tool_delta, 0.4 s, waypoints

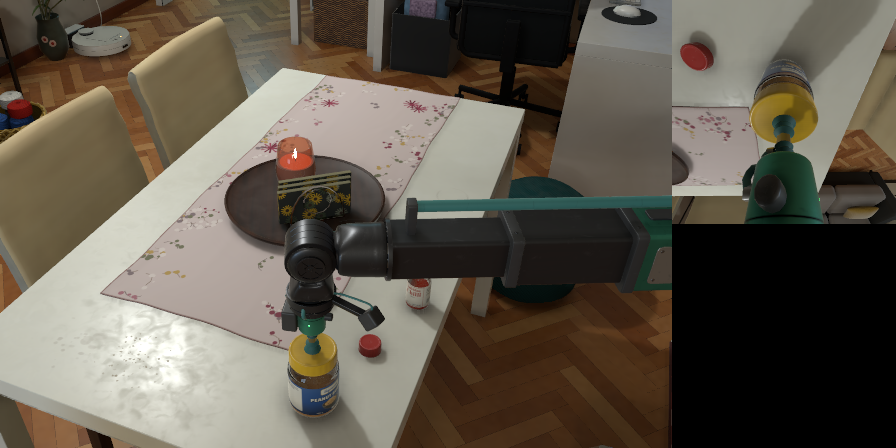R -32 752 703, 0 100 0, -17 0 -99, 0. Camera 1607, 0 59 81, 100 0 0

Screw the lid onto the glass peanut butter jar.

R500499515500501548500
